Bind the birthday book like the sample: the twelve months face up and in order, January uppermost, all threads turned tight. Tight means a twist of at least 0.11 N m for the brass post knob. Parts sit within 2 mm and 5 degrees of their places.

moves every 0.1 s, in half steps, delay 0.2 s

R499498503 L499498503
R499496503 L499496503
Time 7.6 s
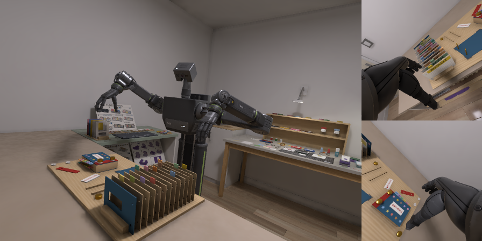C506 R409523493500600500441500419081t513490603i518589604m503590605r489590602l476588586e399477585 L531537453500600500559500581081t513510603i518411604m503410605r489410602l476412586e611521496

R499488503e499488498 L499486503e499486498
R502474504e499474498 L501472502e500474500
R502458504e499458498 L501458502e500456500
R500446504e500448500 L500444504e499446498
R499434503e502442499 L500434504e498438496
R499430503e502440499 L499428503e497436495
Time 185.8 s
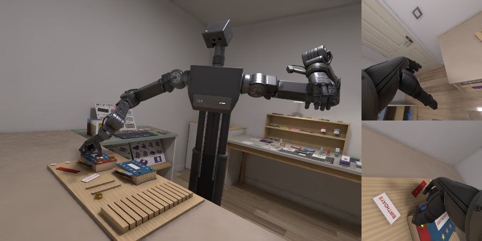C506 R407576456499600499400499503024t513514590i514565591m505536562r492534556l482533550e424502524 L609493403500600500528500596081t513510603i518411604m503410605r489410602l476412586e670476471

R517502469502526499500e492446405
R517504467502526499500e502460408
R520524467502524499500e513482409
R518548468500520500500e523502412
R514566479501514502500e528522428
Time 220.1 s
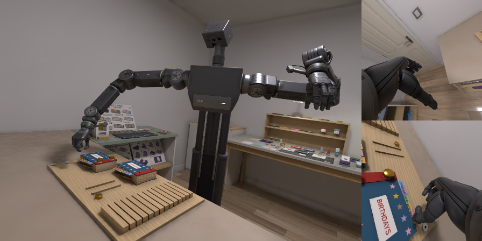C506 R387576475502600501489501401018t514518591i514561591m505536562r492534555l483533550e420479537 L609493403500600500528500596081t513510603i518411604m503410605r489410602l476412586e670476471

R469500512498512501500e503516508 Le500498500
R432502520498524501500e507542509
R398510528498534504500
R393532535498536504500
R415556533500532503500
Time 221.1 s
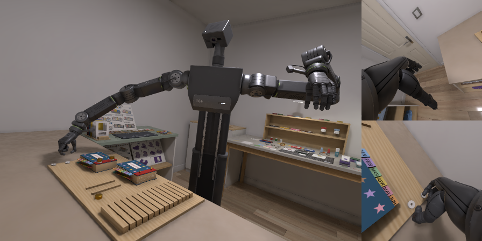C506 R365587482501600500465500407018t514518591i514561592m505536562r492534555l483533550e425504532 L609493403500600500528500596081t513510603i518411604m503410605r489410602l476412586e670475472

hold
hold
hold
hold
hold
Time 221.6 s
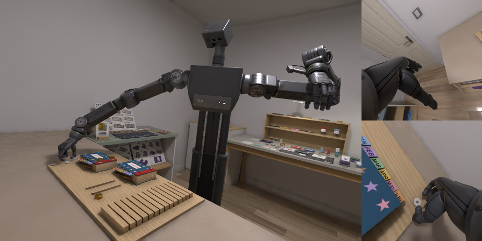C506 R365592481500600500465500407018t514518591i514561592m505536562r492534555l483533550e427506530 L609493403500600500528500596081t513510603i518411604m503410605r489410602l476412586e670476471

R503504500
R503508500
R503512500
R503512500
R501512502
R501512502
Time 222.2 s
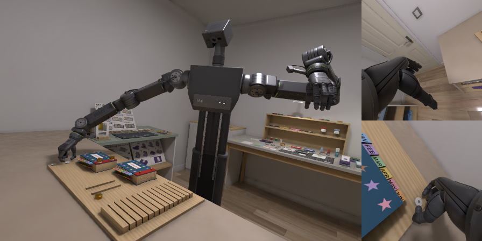C506 R366593481500600500464500407018t514518591i514561592m505536562r492534555l483533550e427508528 L609493403500600500528500596081t513510603i518411604m503410605r489410602l476412586e670476471

R501510502
R501508502
R501508502
R501508502
hold
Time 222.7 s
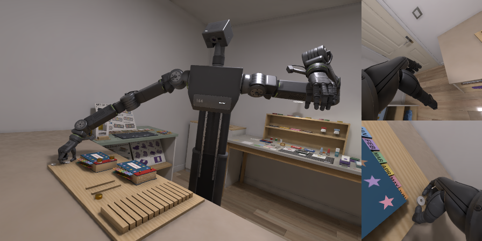C506 R366596481500600500465500406018t514518591i514560591m505536562r492534555l483533550e429511525 L609493403500600500528500596081t513510603i518411604m503410605r489410602l476412586e670476471

R501498502
Ri499501501
hold
hold
hold
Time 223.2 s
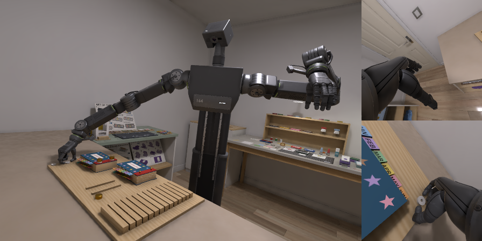C506 R366596481500600500465500406018t514518591i514560591m505536562r492534555l483533550e429511525 L609493403500600500528500596081t513510603i518411604m503410605r489410602l476412586e670476471

hold
R501502502t500503500i500498500
Rt500503499m500500499l500500499
R501504502t500504499i500496499m500500497r500500497l500500498
Rt500503499
Ri500496499m500500497l500500498
Rt500502500i500497500m500500497r500500498l500500498
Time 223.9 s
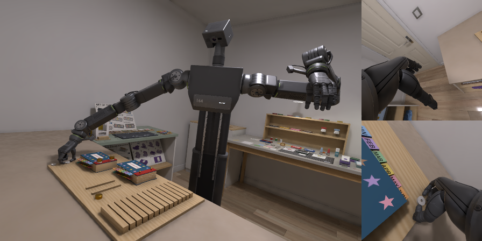C506 R365596481500600499464499407014t514521590i514559591m505536561r492534554l482533549e429511524 L609493403500600500528500596081t513510603i518411604m503410605r489410602l476412586e670476471

Rt500502500i500497500r500500498
Rt500502500i500497500m500500497r500500498l501500498
R501502502t500503500r500500498
Rt501503500m500500498l500501498
Ri501497500m500501498r500501498
hold
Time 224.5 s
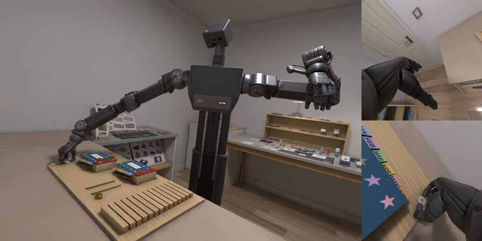C506 R366596481500600500464500407009t514524590i515555590m505536555r492534550l482534545e429511524 L610493403500600500528500596081t513510603i518411604m503410605r489410602l476412586e670476471

R501500502t500503499l500501499
R501498502t500504499i500497499r499501499
R501494502
R501486502
R500472503t501502500i500498500m500500501r500500501
R501452502m500500502l500499501
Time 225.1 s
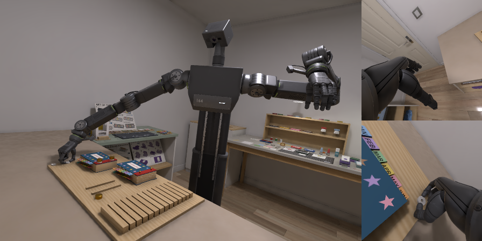C506 R365595481500600500464500407009t514524590i515555591m505537554r491535548l482535544e428510526 L609493403500600500528500596081t513510603i518411604m503410605r489410602l476412586e670476471

R501434502r500500502l500499502
R503422500m500500502
R510420500500496500500t500503499
R526424498500492500500i501497499
R554438491500482500500t500504498
